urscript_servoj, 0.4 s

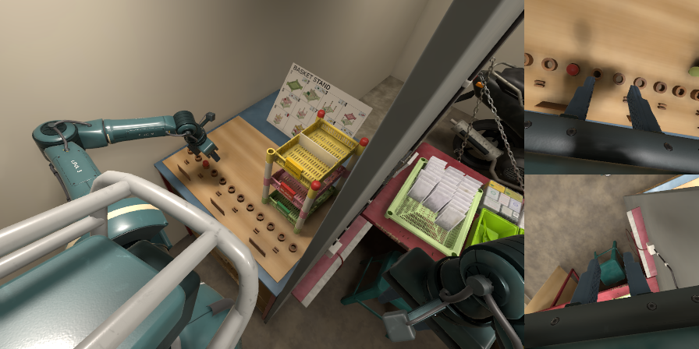R joints 133 41 -93 103 -52 106 -113, 359 -162 471, 0 0 -100, 0 100 0, 32. L joints 81 101 -92 113 -100 60 23, 372 502 171, 34 4 -94, 15 -99 1, 44. Torso joints 462. Base. Camera 140 -69 897, 37 44 -82, 81 -59 5
servoj([2.3184, 0.7142, -1.6294, 1.7966, -0.9050, 1.8517, -1.9792]) # right
rq_move(182) # right
servoj([1.4057, 1.7694, -1.6012, 1.9775, -1.7427, 1.0494, 0.4070]) # left
rq_move(152) # left
set_torso([0.462])
set_base([0.000, 0.000, 0.0000])

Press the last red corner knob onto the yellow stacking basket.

servoj([1.2936, 1.7130, -1.7426, 1.7043, -1.6406, 0.7718, 0.1734]) # left
set_base([0.000, 0.000, -0.0002])
